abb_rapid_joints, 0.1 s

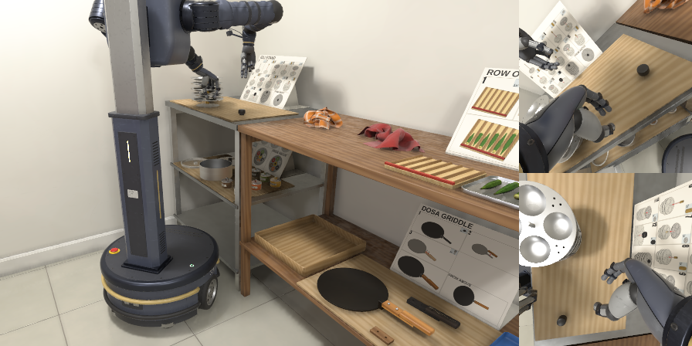R joints 99 38 -107 80 104 -84 23, 527 -225 1039, -66 -15 -74, 70 23 -67, 46, tips 15 16 124, 23 77 125, 6 77 125, -10 40 66, -21 39 59. L joints 58 8 -93 120 24 -84 66, 324 -127 936, 0 0 -100, -73 68 0, 22, tips 15 -28 124, 23 -65 126, 6 -65 125, -10 -40 66, -21 -39 59. Torso joints 769. Base. Camera -1332 -841 1168, 91 26 -33, 28 -96 2
T_ROB_R: MoveAbsJ [98.8,38.2,-107.5,79.8,103.7,-83.5,23.0], vmax, fine, tool0;
T_ROB_R: g_MoveTo 46.4;
T_ROB_R: Set_thumb [14.8,16.0,124.0];
T_ROB_R: Set_index [23.2,77.4,125.2];
T_ROB_R: Set_middle [5.8,77.4,125.1];
T_ROB_R: Set_ring [-9.8,39.9,66.1];
T_ROB_R: Set_little [-21.4,39.1,59.4];
T_ROB_L: MoveAbsJ [57.6,7.8,-93.2,119.8,24.0,-84.0,66.3], vmax, fine, tool0;
T_ROB_L: g_MoveTo 21.6;
T_ROB_L: Set_thumb [14.9,-28.4,124.4];
T_ROB_L: Set_index [23.3,-65.1,125.9];
T_ROB_L: Set_middle [5.9,-64.7,125.4];
T_ROB_L: Set_ring [-9.9,-39.8,65.7];
T_ROB_L: Set_little [-21.2,-38.9,59.4];
Set_torso [769.3];
Set_base [0.0,0.0,0.0];

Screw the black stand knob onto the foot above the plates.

T_ROB_R: MoveAbsJ [99.0,46.5,-106.5,92.4,98.2,-79.7,10.9], vmax, fine, tool0;
T_ROB_R: g_MoveTo 45.9;
T_ROB_R: Set_thumb [15.1,16.6,123.9];
T_ROB_R: Set_index [23.2,77.4,125.3];
T_ROB_R: Set_middle [5.8,77.5,125.1];
T_ROB_R: Set_ring [-9.9,40.0,65.7];
T_ROB_R: Set_little [-20.8,39.6,58.9];
T_ROB_L: MoveAbsJ [57.6,7.7,-93.2,119.8,24.0,-84.1,66.3], vmax, fine, tool0;
T_ROB_L: g_MoveTo 21.8;
T_ROB_L: Set_thumb [14.9,-28.5,124.6];
T_ROB_L: Set_index [23.3,-65.6,125.8];
T_ROB_L: Set_middle [6.4,-64.9,125.7];
T_ROB_L: Set_little [-21.0,-38.9,59.5];
